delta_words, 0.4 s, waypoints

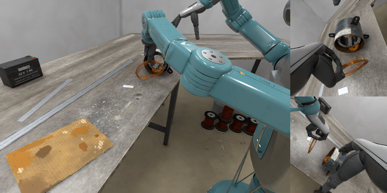R 184 170 783, 0 100 0, -90 0 44, 96, tips 15 -12 123, 21 106 124, 4 106 125. L 30 283 728, -2 100 5, 13 5 -99, 0, tips 17 -38 106, 20 -51 108, 6 -45 63. Camera 405, 3 54 84, 100 -5 0

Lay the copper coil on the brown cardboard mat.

R right 0 L left 83 up 7 near 119 ccw 24 open 1t501496498i500505497m500500500
